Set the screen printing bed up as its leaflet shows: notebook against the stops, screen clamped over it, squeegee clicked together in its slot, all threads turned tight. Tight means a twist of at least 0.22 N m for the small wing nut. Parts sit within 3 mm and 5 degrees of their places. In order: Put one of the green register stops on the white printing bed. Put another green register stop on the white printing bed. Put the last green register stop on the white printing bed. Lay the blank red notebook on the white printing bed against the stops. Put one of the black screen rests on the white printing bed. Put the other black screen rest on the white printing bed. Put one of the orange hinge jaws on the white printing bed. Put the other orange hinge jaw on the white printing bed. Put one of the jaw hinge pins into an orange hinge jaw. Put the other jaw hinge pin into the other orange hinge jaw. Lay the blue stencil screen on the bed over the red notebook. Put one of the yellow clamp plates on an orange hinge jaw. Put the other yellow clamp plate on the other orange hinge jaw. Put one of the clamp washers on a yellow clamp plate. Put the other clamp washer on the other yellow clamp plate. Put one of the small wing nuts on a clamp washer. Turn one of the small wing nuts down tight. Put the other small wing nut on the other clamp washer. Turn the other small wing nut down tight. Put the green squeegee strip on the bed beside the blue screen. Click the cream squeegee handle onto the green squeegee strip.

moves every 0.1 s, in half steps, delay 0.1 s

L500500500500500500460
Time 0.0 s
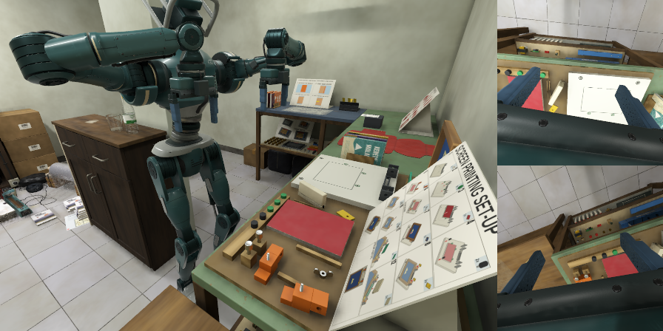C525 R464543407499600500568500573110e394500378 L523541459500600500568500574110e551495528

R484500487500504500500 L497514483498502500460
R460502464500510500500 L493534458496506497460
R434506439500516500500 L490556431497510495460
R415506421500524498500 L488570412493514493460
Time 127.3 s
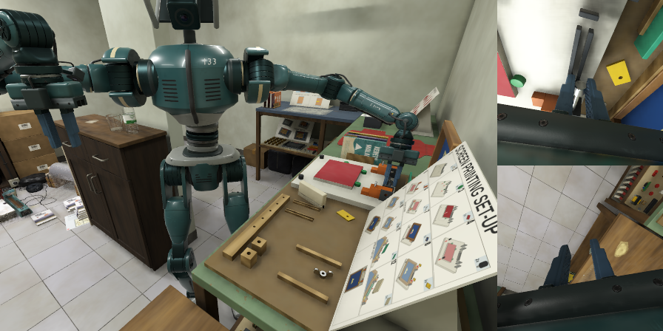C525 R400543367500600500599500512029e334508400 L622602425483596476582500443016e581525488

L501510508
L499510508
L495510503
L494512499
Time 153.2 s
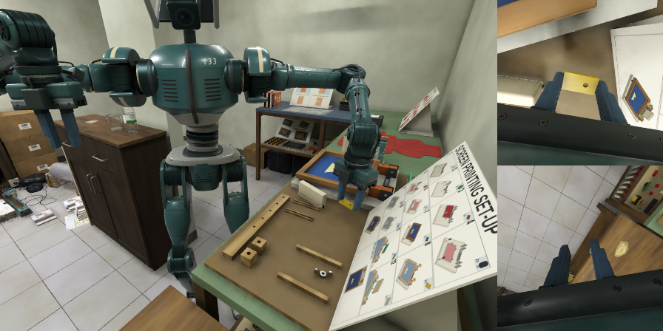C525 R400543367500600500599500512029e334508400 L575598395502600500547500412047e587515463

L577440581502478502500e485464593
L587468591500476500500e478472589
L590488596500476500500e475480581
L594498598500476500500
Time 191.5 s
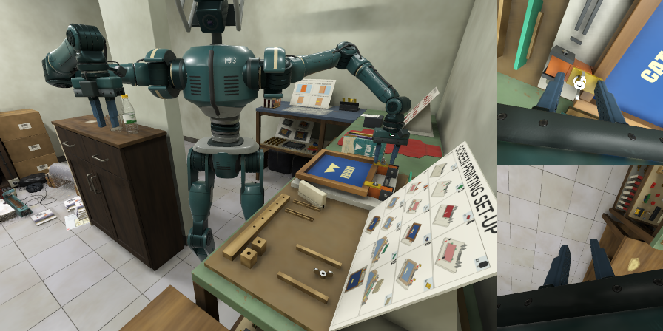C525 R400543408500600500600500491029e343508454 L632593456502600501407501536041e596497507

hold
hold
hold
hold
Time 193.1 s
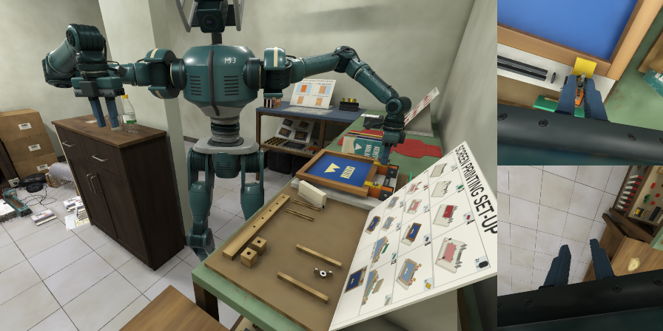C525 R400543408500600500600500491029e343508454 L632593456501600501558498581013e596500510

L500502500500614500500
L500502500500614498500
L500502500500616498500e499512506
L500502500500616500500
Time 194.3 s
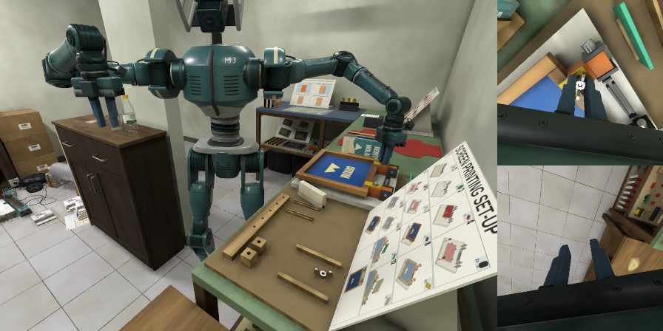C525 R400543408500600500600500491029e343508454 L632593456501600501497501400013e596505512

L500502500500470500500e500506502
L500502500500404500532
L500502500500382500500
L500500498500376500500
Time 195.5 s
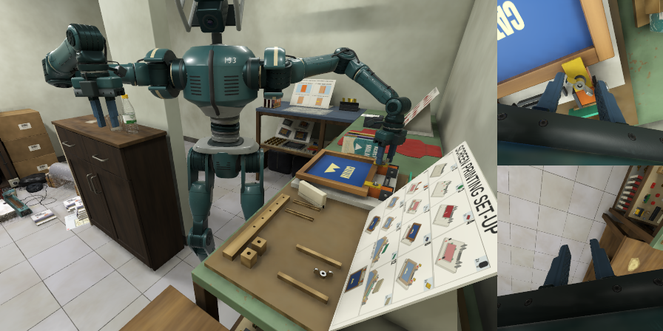C525 R400543408500600500600500491029e343508454 L632593456502600502589498545045e596502510

L500500500500378500500
L500500500500378500460
L500500500498380500460e500496498
L500500500498432500460
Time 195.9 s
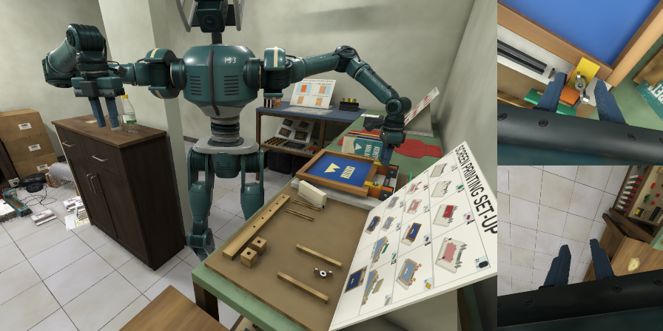C525 R400543408500600500600500491029e343508454 L632593456502600502520498598039e596500509

L500500502500526500465
L500500502500596500500
L500500500500618500500
L500500500500620500500e499512506
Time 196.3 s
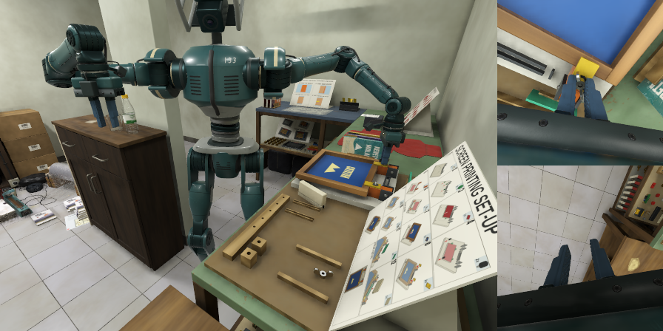C525 R400543408500600500600500491029e343508454 L632593456502600501534498594013e596500510

L500500500500620500500
L500500500500622500500
L500500500500620500500
L500500500500622498500e499508504
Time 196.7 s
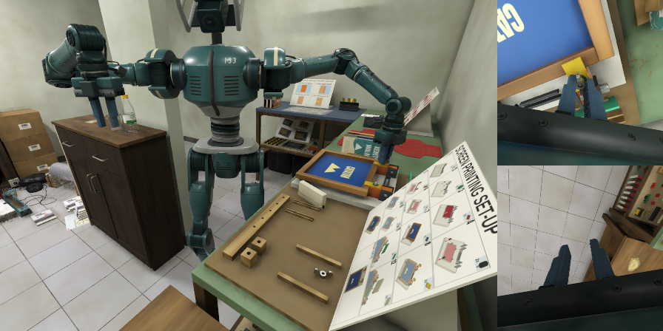C525 R400543408500600500600500491029e343508454 L632593456501600501598499522012e596502511

L500500500500622498500
L500500500500622500500
L500500500500622500500e499508504
L500500500500622498500
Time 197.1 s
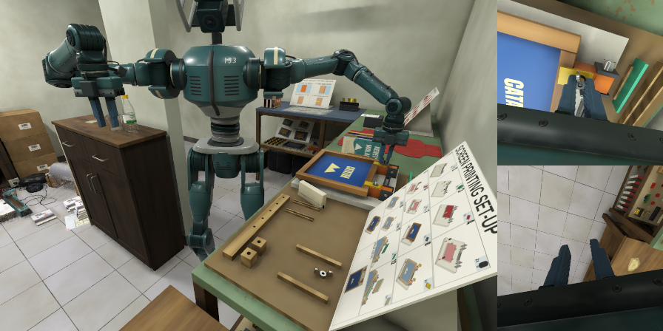C525 R400543408500600500600500491029e343508454 L632593456501600501577500437012e596503511

L502500500500622498500
L502500500500594500500
L500500500500546500500
hold
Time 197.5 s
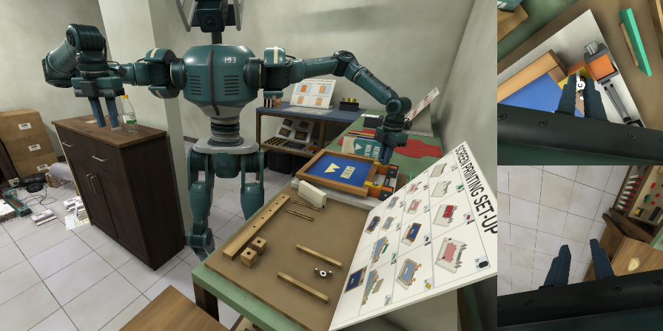C525 R400543408500600500600500491029e343508454 L632593456501600502518501402012e596504512

hold
L500500500500450500533e500506502
L500500500500400500500
L500500500500380500500
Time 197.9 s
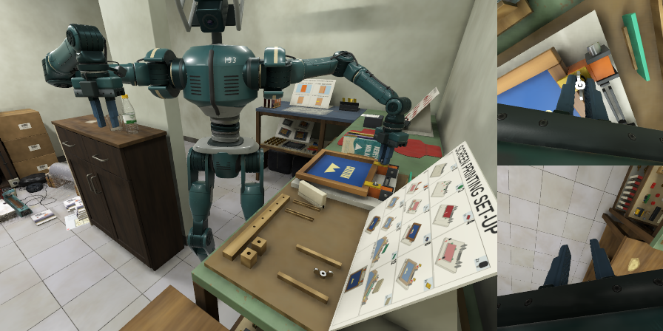C525 R400543408500600500600500491029e343508454 L632593456501600502536501407019e596505512

L500500498500380500500
L500500498500380500500e500496498
L500500500500378500500
L500500502500380500500
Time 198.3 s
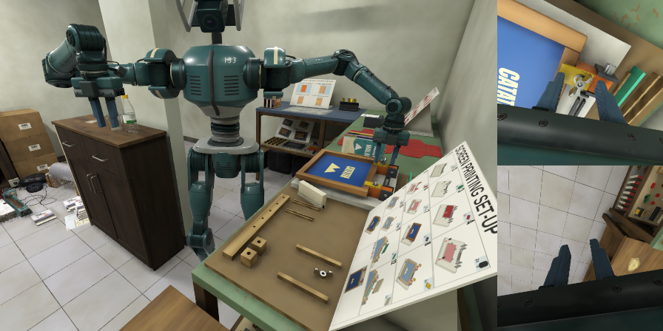C525 R400543408500600500600500491029e343508454 L632593456501600501595499470045e596503511

L500500500500380500500e500496498
L500500500500378500500
L500500500500380500500
L500500500500380500500e500494498
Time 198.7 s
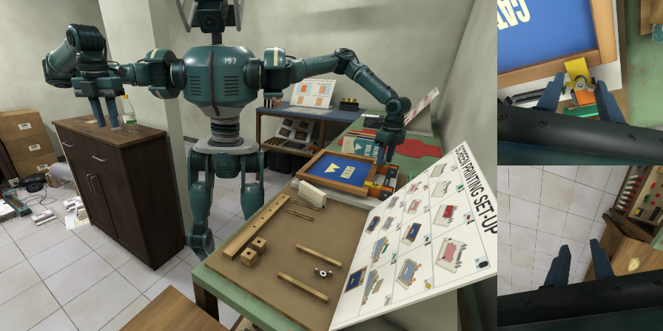C525 R400543408500600500600500491029e343508454 L632593456501600501589498546045e596502511

L500500500500378500460
L500500500500378500460
L500500500500396500461
L500500500500480500500
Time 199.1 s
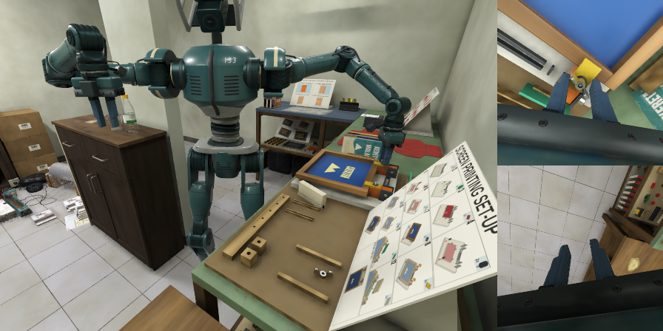C525 R400543408500600500600500491029e343508454 L632593456502600502509498600025e596500509

L500500500500570500500e499510506
L500500500500614500500
L500500500500622500500
L500500500500620500500
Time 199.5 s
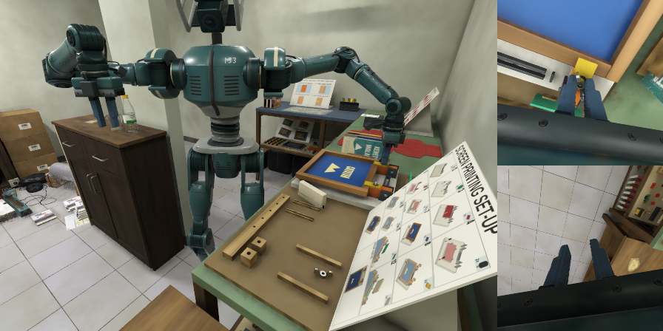C525 R400543408500600500600500491029e343508454 L632593456502600502554498584012e596501510

L500500500500622500500e499512506
L500500500500622500500
L500500500500620500500
L500500500500620500500
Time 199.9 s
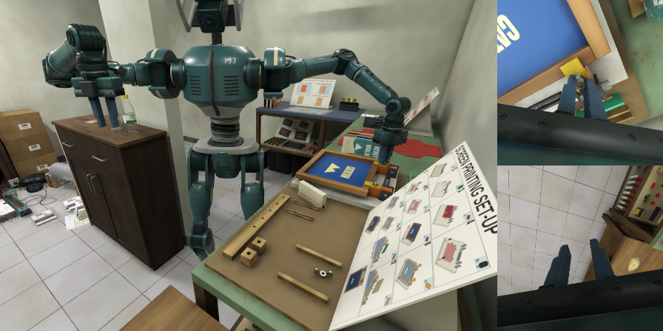C525 R400543408500600500600500491029e343508454 L632593456501600501599498510012e596503511

L500500500500620500500e499510504
L500500500500622500500
L500500500500622500500
L500500500500622500500
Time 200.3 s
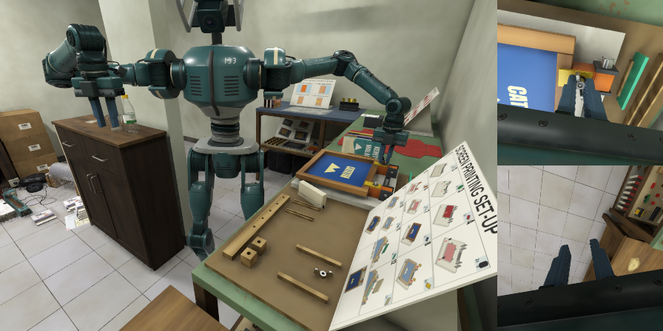C525 R400543408500600500600500491029e343509454 L632593456501600501570500429012e596504512

L500500500500622498500e499508504
L500500500500622498500
L500500500500604500500
L500500500500520500500
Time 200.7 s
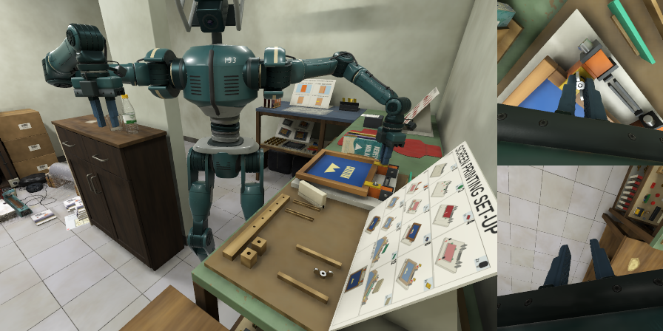C525 R400543408500600500600500491029e343508454 L632593456501600501499501400012e596505512

L500500500500432500533e500500500
L500500498500390500500
L500500500500382500500
L500500500500378500500e500496498
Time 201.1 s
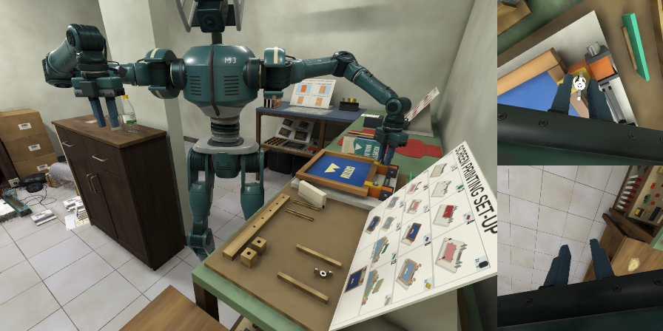C525 R400543408500600500600500491029e343508454 L632593456501600501535501406027e596505512

L498500500500378500500
L500500500500380500500
L500500500500380500500e500494498
L500500500500380500500
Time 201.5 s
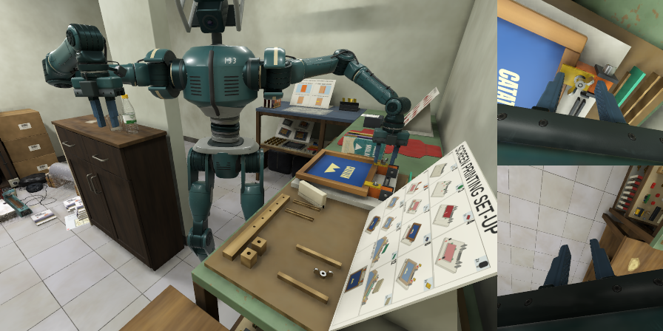C525 R400543408500600500600500491029e343508454 L632593456501600501595499470045e596503511

L500500500500380500500
L500500500500378500500e500496498
L500500500500378502500
L500500500500380502500
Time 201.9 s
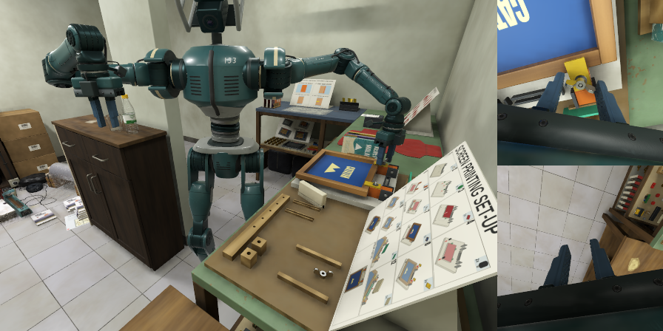C525 R400543408500600500600500491029e343508454 L632593456502600501583498556045e596502510

L500500500500380500460e501492496
L500500500500378500460
L500500500500396500460
L500500500500478500467
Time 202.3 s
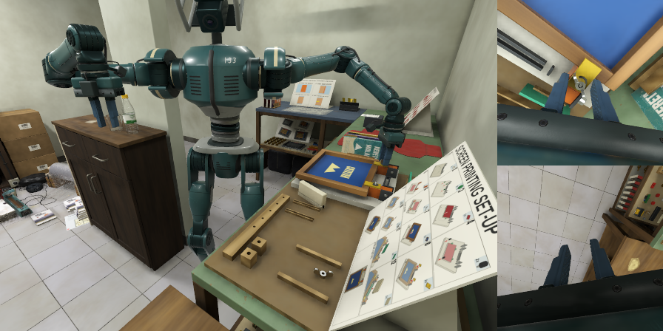C525 R400543408500600500600500491029e343508454 L632593456501600501510498600028e596501509

L500500500500568500500e499510506
L500500500500614500500
L500500500500622500500
L500500500500622500500
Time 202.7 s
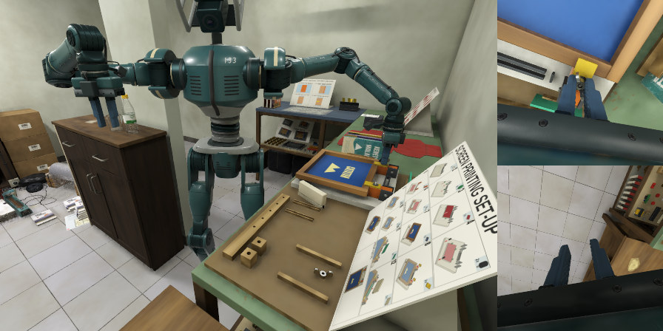C525 R400543408500600500600500491029e343508454 L632593456501600502554498584012e596501510

L500500500500620500500
L500500500500620500500e499512506
L500500500500620500500
L500500500500622500500
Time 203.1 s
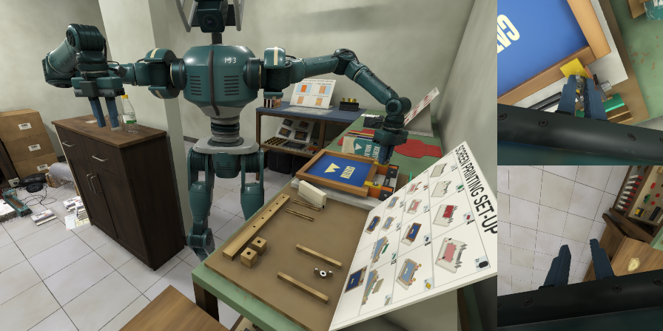C525 R400543408500600500600500491029e343508454 L632593456501600502600499510012e596503511

L500500500500620500500
L498500500500622500500e499510504
L498500500500622500500
L498500500500622500500
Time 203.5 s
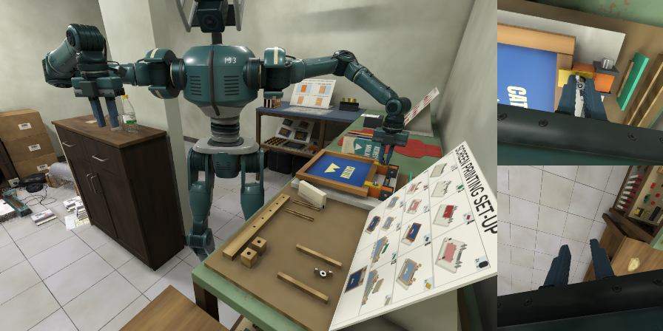C525 R400543408500600500600500491029e343508454 L632594456501600502570500429012e596504511

L498500500500614500500
L498500500500572500500
L500498500500526500500
hold
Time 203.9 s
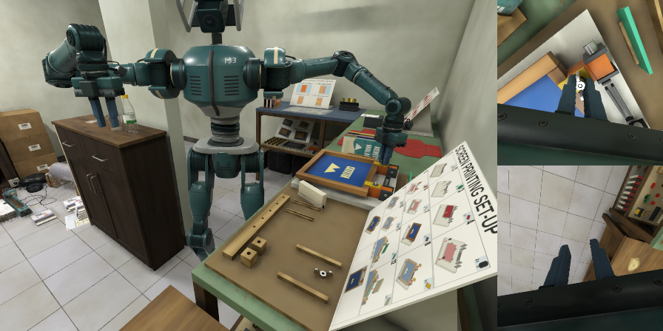C525 R400543408500600500600500491029e343508454 L632594456501600501512501401012e596505512

hold
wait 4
L500496500
hold
hold
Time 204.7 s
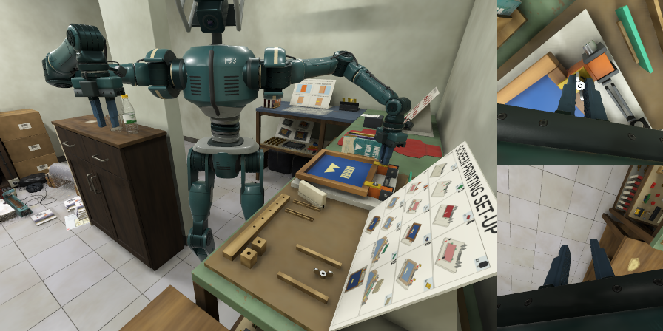C525 R400543408500600500600500491029e343508454 L632593456501600501512501401012e596504512

hold
L500498500500450500533e500504502
L500498500500400500500
L500496500500382500500
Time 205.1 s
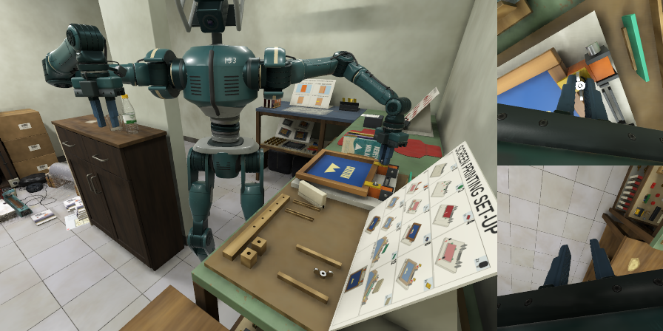C525 R400543408500600500600500491029e343508454 L632594456501600501526501403013e596505512

L498500500500378500500e500494498
L498502500500378500500
L500500502500378502500
L500500500500378502500e500496498
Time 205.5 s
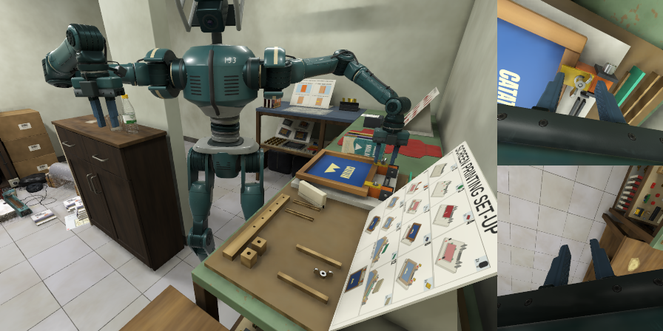C525 R400543408500600500600500491029e343508454 L632593456502600502595499469045e596504511

L500500500500380500500
L500500500500378500500
L500500500500378500500e500496498
L500500500500378500500
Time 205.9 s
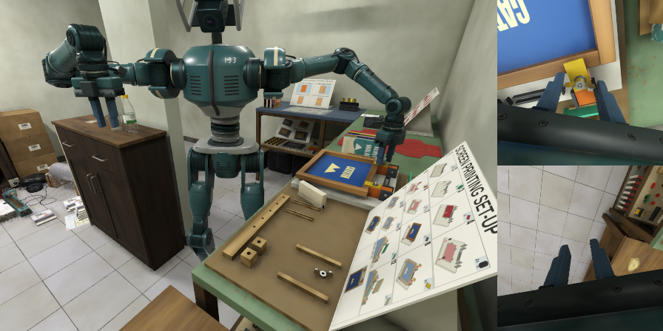C525 R400543408500600500600500491029e343508454 L632593456501600501583498556045e596502511

L500500500500380500460
L500498500500380500460
L500500500500394500460e500496498
L500500500500478500465
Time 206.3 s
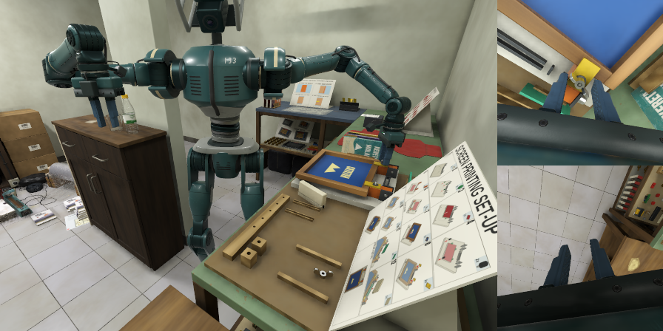C525 R400543408500600500600500491029e343508454 L632593456501600502510498600031e596500509

L500500500500570500500
L500500500500612500500
L500500500500622500500
L500500500500622500500e499510506
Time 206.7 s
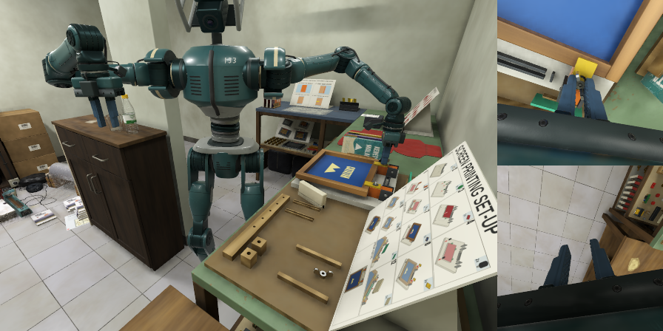C525 R400543408500600500600500491029e343508454 L632593456501600501544498590012e596501510

L500500500500620500500
L500500500500620500500
L500500500500620500500e499508504
L500500500500622500500
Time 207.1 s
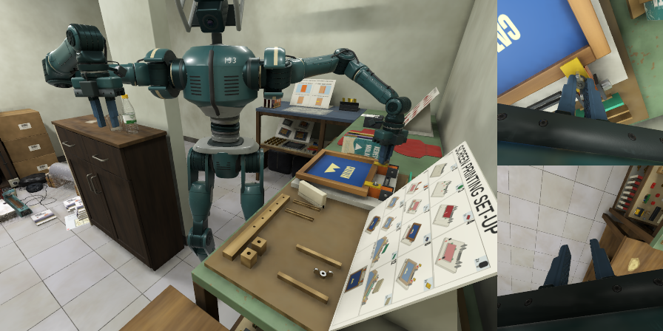C525 R400543408500600500600500491029e343508454 L632593456501600501599499510012e596502511

L500500500500620500500
L500500500500622500500e499510504
L500500500500624500500
L500500500500622500500
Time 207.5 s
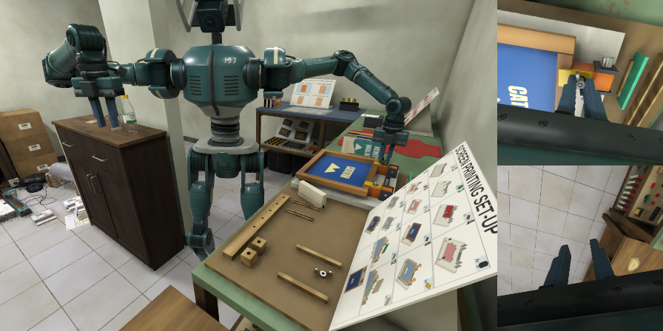C525 R400543408500600500600500491029e343508454 L632593456501600501570500429012e596504512

L500500500500622500500
L500500500500622500500
L500500500500604500500e499510504
L500500500500520500500
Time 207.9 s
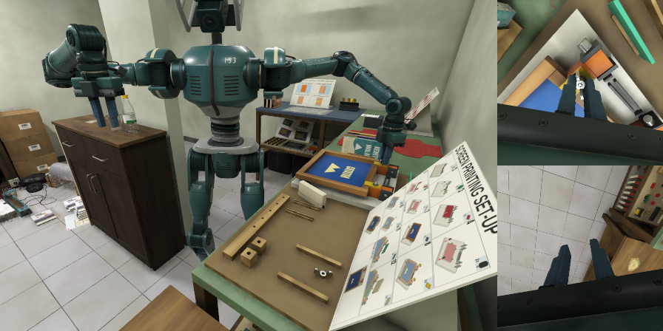C525 R400543408500600500600500491029e343508454 L632593456501600502489502401012e596505512

L500500500500432500533
L500500500500388500500
L500500500500378500500e500496498
L500500500500378500500
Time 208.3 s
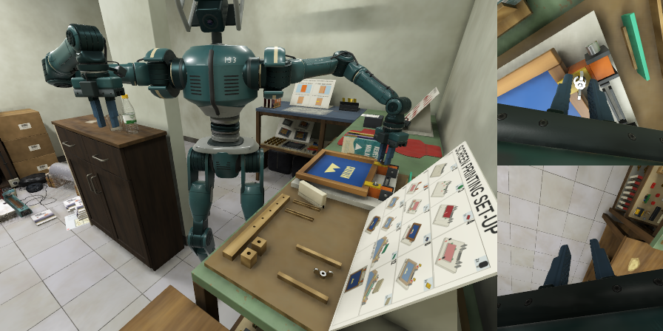C525 R400543408500600500600500491029e343508454 L632593456501600501535501406028e596505512

L500498500500380500500
L500500500500378500500e500494498
L500500500500378500500
L500500500500380500500e500496498
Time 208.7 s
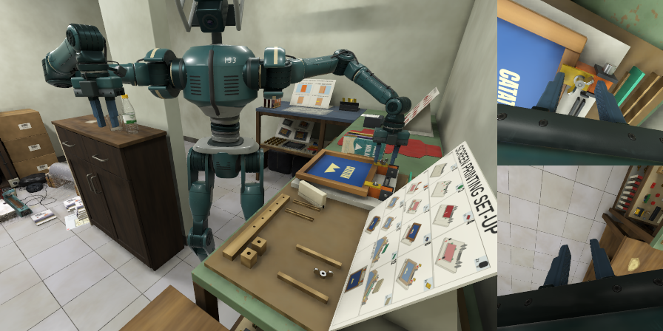C525 R400543408500600500600500491029e343508454 L632593456501600501591499459045e596503511

L500500500500378500500
L498500500500380500500e500496498
L500500500500378500500
L500500500500380500500
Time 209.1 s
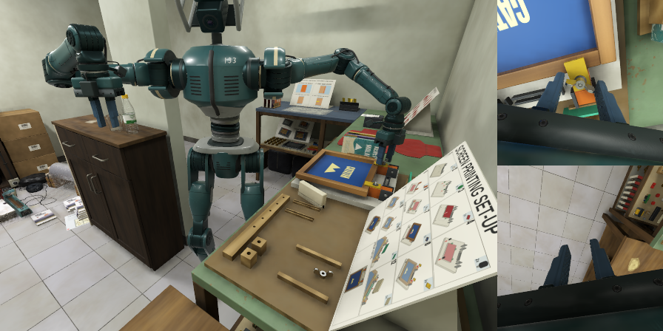C525 R400543408500600500600500491029e343508454 L632593456501600502583498555045e596502511

L500500500500380500460e500496498
L500500500498380500460
L500500500498394500460
L500500500500476500465
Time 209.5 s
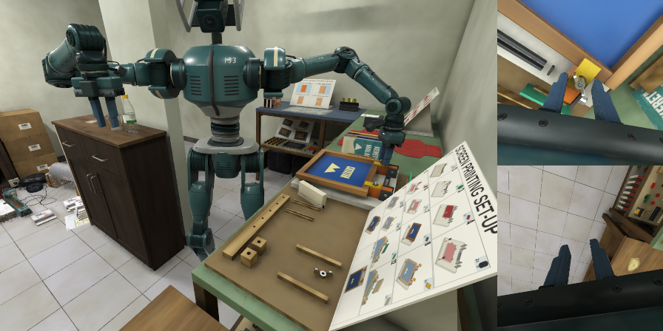C525 R400543408500600500600500491029e343508454 L632593456502600501510499599031e596501510

L500500500500568500500
L500500500500612500500
L500500500500620500500e499514508
L500500500500622500500
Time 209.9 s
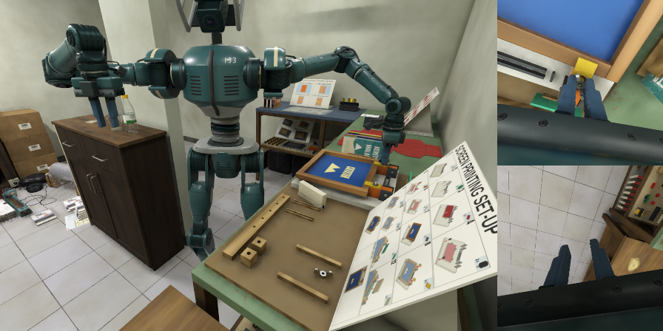C525 R400543408500600500600500491029e343508454 L632593456502600501554498584012e596501510

L500500500500622500500
L500500500500622500500
L500500500500622500500
L500500500500622500500e499510504
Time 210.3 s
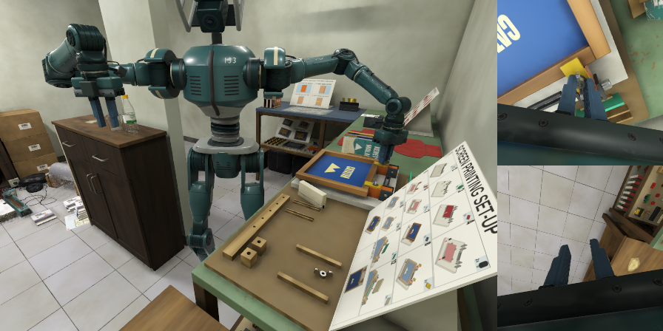C525 R400543408500600500600500491029e343508454 L632593456501600501599499510012e596503511

L500500500500622498500
L500500500500620498500
L500500500500622500500
L500500500500622500500e499510504
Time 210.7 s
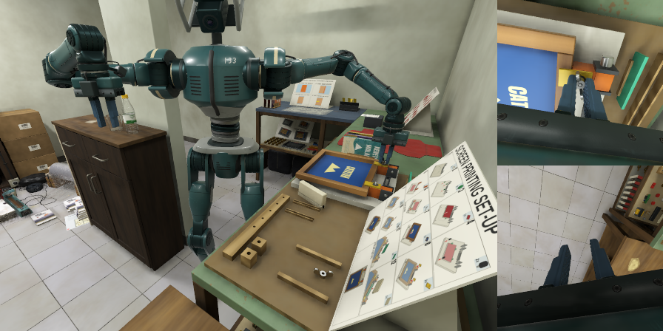C525 R400543408500600500600500491029e343508454 L632593456501600501570500429012e596504512

L500500500500614498500
L500500500500572500500
L500500500500526500500
hold
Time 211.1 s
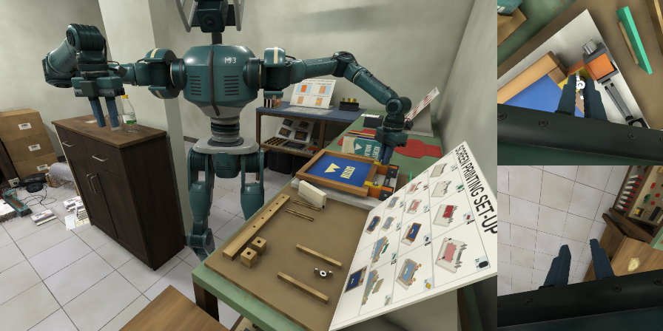C525 R400543408500600500600500491029e343508454 L632593456501600501514501401012e596505512

hold
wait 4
L500500500500452500533
L500500500500402500500e500500500
L500500500500380500500
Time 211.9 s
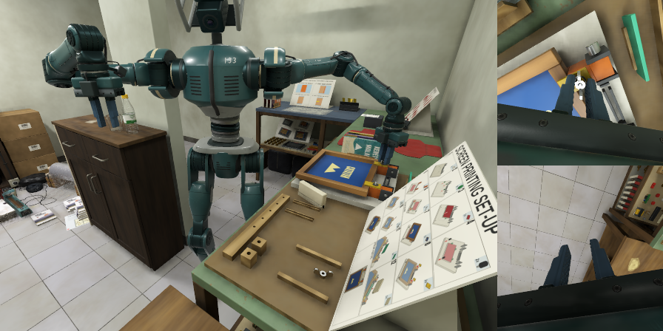C525 R400543408500600500600500491029e343508454 L632593456501600501535501406021e596505512

L498500500500378500500
L498500500500378500500
L500500500500380500500e500498500
L500500500500378500500
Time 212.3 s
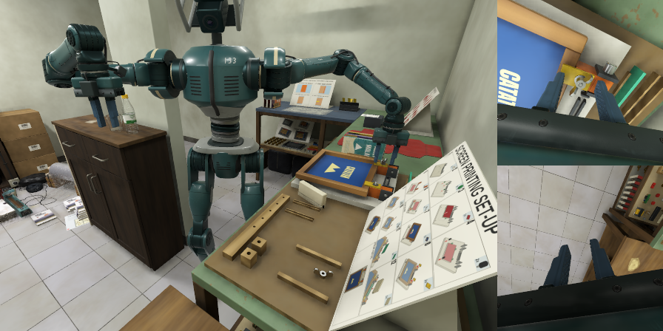C525 R400543408500600500600500491029e343508454 L632593456501600501595499469045e596503511

L500500500500378500500
L500500500500380500500
L500500500500378500500e500496498
L500500500500378500500
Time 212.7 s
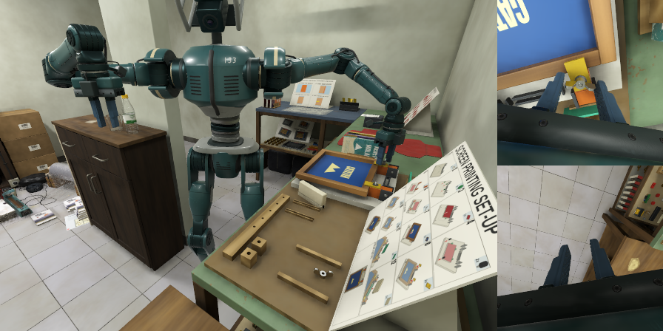C525 R400543408500600500600500491029e343508454 L632593456502600501589498545045e596502510

L500500500500378500460
L500500500500378500460e501494496
L500500500498394500460
L500500500498478500465
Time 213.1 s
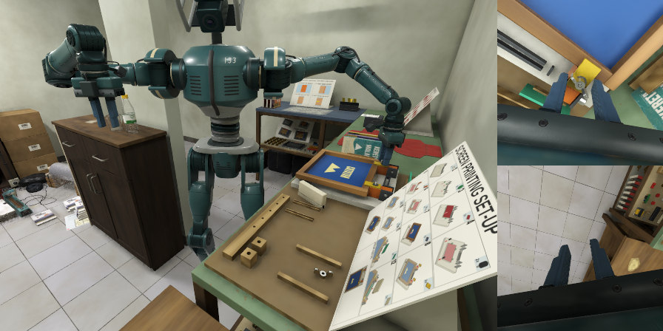C525 R400543408500600500600500491029e343508454 L632593456502600502510498600031e596501510

L500500500500568500500
L500500500500612500500
L500500500500620500500e499512506
L500500500500622500500
